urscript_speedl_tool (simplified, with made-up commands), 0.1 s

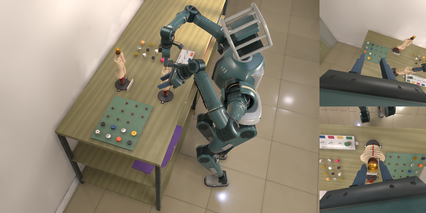R 36 1262 1359, 0 100 0, -7 0 -100, 36. L 9 1054 988, -71 68 19, 25 0 97, 44. Base. Camera 1585, 0 78 62, 100 0 0

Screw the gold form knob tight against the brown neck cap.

right: speedl(in_tool([0.000, 0.001, -0.004, 0.00, 0.00, 0.00]), a=5)
right: rq_move(255)
left: speedl(in_tool([0.000, 0.000, 0.000, 0.00, 0.00, 0.00]), a=5)
left: rq_move(153)
set_base([0.000, 0.000, 0.00])
